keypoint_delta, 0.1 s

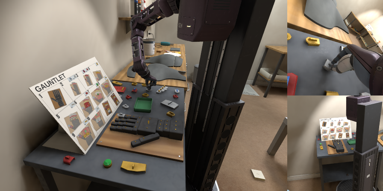R 50 450 962, 1 100 0, 78 0 62, 0, tips 12 29 105, 14 43 105, 6 36 62, -8 33 55, -18 33 49. Base. Camera 478, 1 47 88, 100 -2 0

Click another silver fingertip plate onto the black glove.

R500499500t501510497i501493497m500500498r500500498l500500498
